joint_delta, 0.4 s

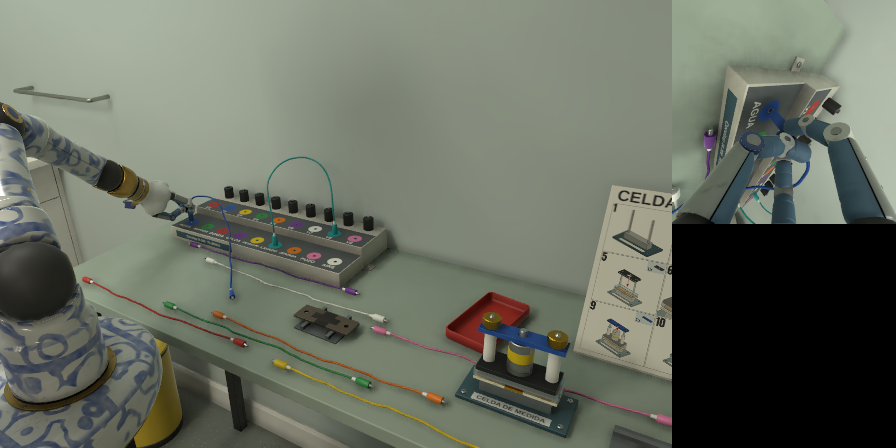R joints -69 56 -38 87 -38 20 96, 628 337 70, 76 -13 -64, 63 -12 77, 9, tips 0 21 119, 7 5 142, -8 4 141. Torso joints 537. Base. Camera -261 -752 626, 75 52 -41, 55 -83 -5

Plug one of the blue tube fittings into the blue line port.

R501518504493505496507502t500500498i484492489m517493489 B500500500
